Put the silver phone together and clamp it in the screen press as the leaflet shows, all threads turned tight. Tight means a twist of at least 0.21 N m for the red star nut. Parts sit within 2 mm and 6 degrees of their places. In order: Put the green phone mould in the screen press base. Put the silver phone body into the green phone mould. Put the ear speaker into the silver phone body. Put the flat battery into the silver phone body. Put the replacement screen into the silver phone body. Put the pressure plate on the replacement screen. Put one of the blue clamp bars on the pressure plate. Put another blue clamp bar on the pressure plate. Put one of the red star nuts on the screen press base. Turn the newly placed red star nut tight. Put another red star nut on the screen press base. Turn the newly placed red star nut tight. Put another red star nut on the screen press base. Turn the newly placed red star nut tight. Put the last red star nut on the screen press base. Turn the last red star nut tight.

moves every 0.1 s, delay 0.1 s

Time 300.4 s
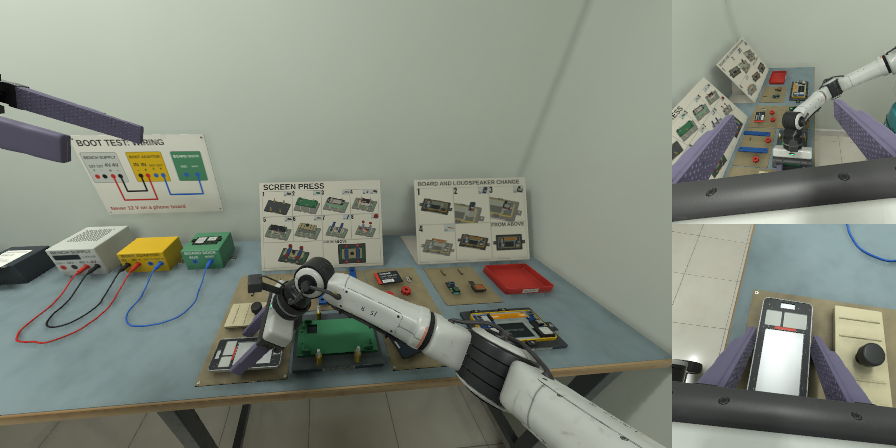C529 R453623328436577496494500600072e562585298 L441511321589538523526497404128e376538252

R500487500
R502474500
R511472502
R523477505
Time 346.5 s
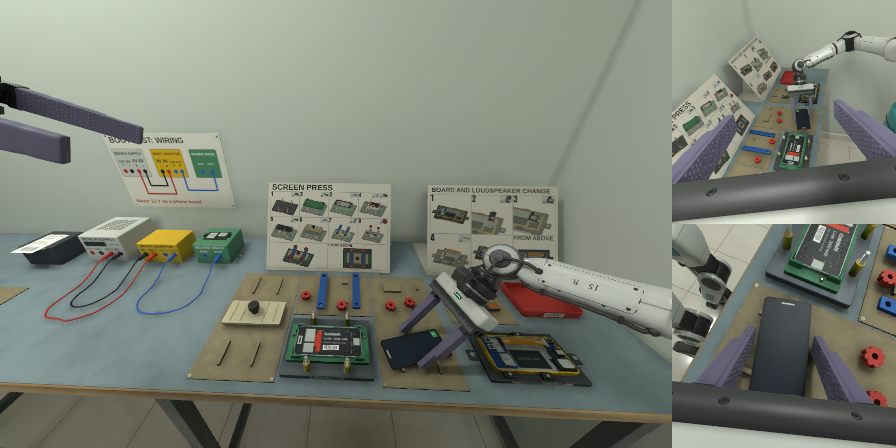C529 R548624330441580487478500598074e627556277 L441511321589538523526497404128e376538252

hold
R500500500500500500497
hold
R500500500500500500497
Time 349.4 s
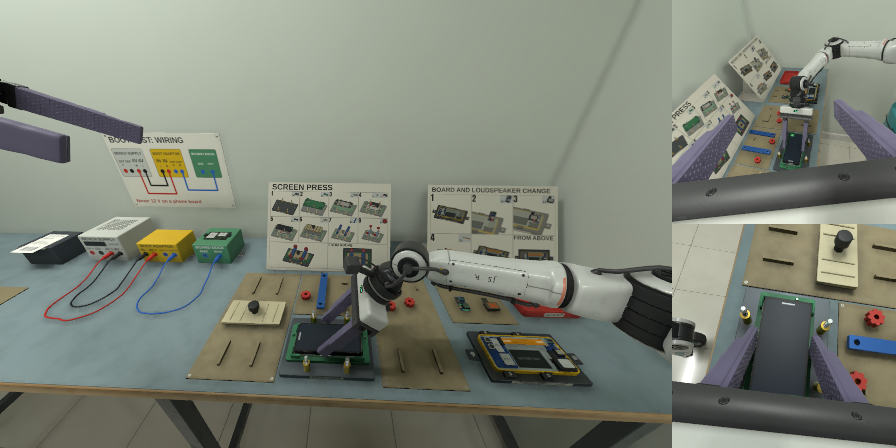C529 R498617334441580503505500600068e605556298 L441511321589538523526497404128e376538252

hold
hold
R499502500
R499503499
R500503499
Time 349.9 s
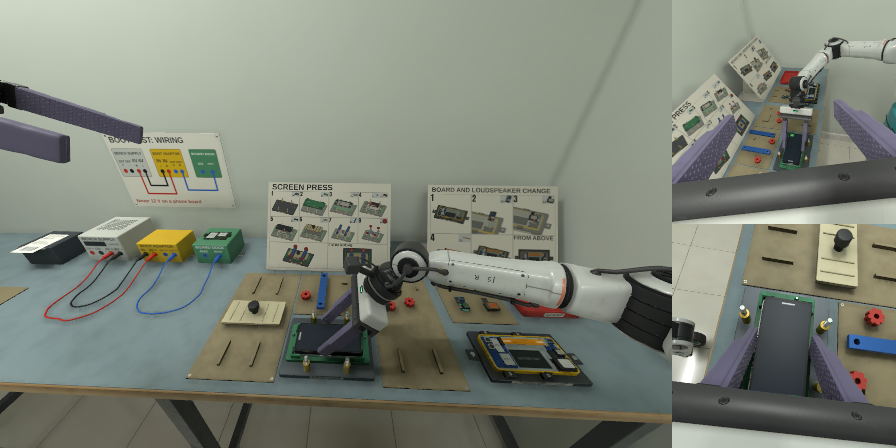C529 R498618334441580503505500600068e605556298 L441511321589538523526497404128e376538252

R500503500
R500503500
hold
hold
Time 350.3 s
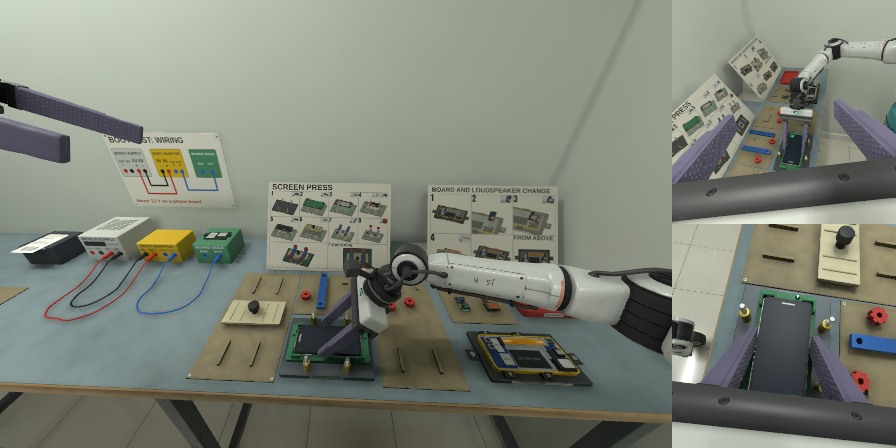C529 R498619334441580503505500600068e605557298 L441511321589538523526497404128e376538252

hold
R500500500500500501508
hold
hold
hold
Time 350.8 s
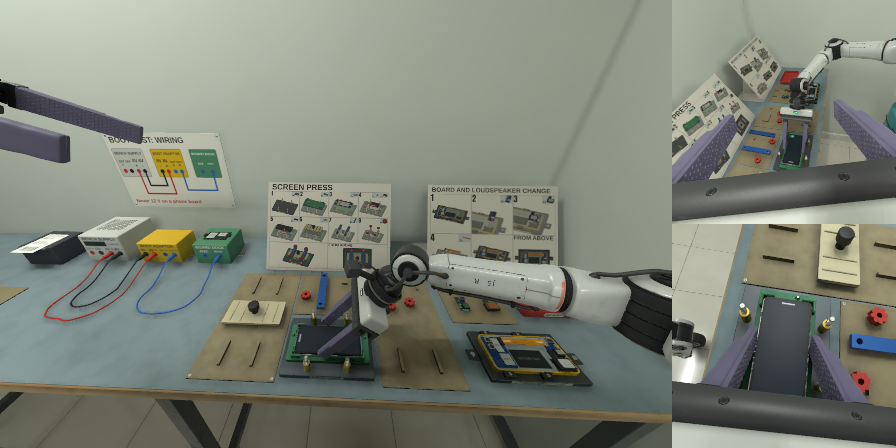C529 R498619334440580503505500600068e605557297 L441511321589538523526497404128e376538252

hold
hold
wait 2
R500488500
R499476501
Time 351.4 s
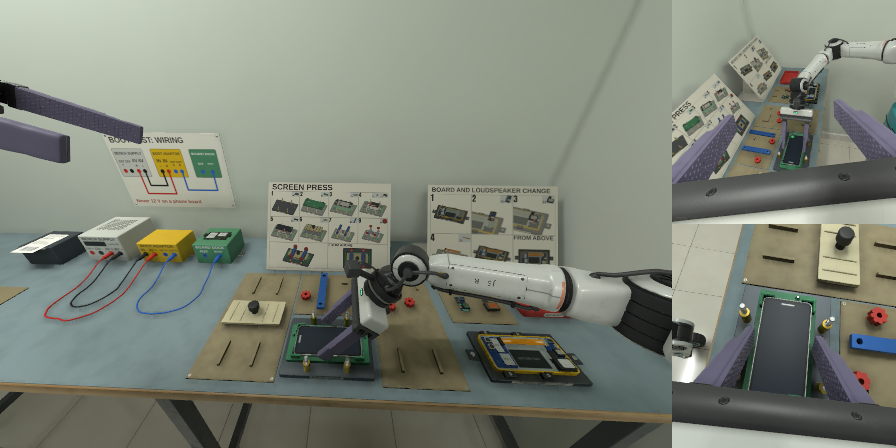C529 R498619334440580503505500600076e605557297 L441511321589538523526497404128e376538252

R492472504500502500500
R483476507500504500474
R470484514500507501500
R459491519500510502500
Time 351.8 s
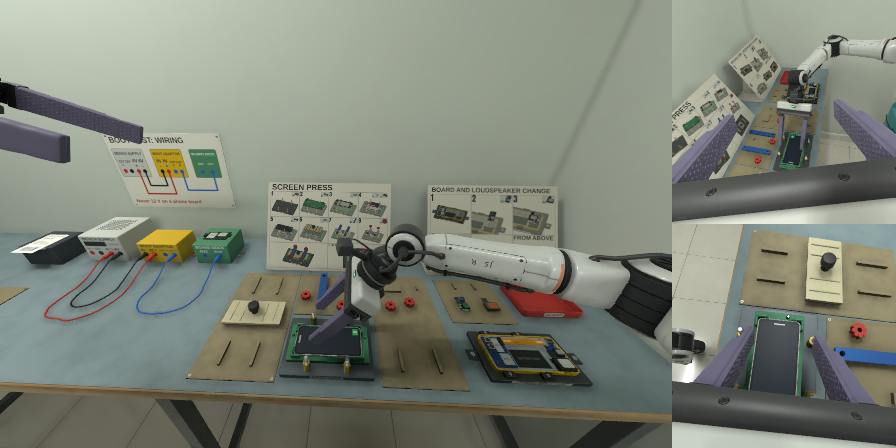C529 R493607336440580506509500600076e603552300 L441511321589538523526497404128e376538252

R453496521501512502500e462495516
R452499522501512503500e457495515
R452502523501512503500
R453504523502513502500
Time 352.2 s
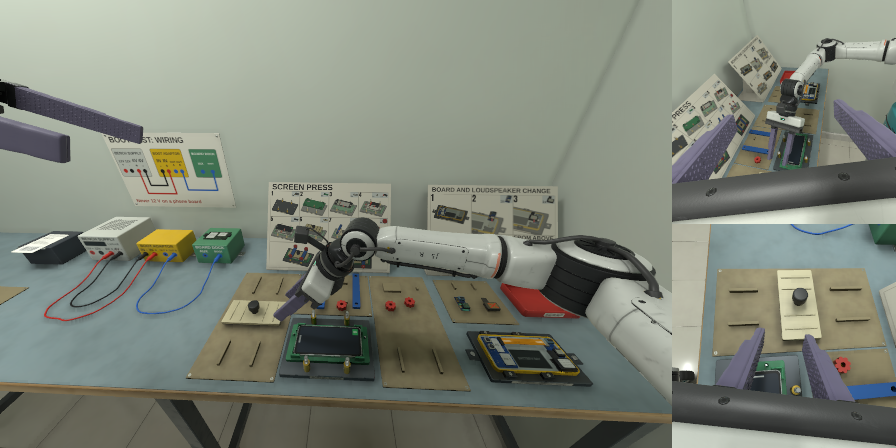C529 R472606346439578516526501597050e586550307 L441511321589538523526497404128e376538252

R458507520502512502500
R464509517501509502500
R477510512501506502500
R489509506501504501500
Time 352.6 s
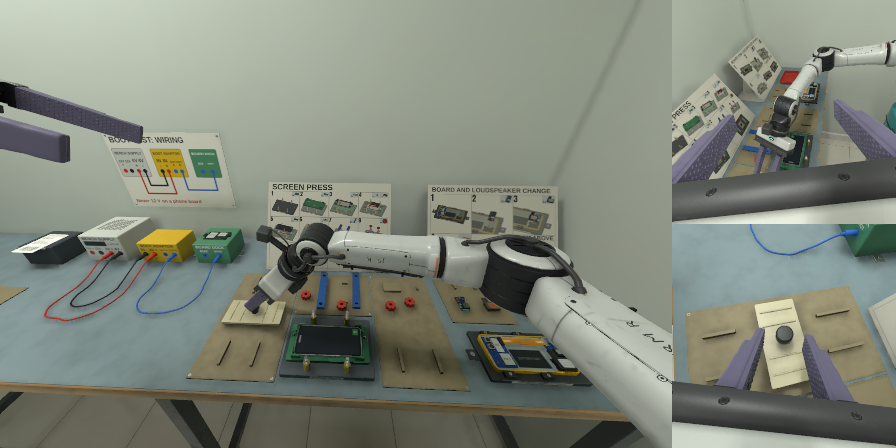C529 R455609354440576526540501592050e566551309 L441511321589538523526497404128e377538252

R497505502
hold
R500501501
hold
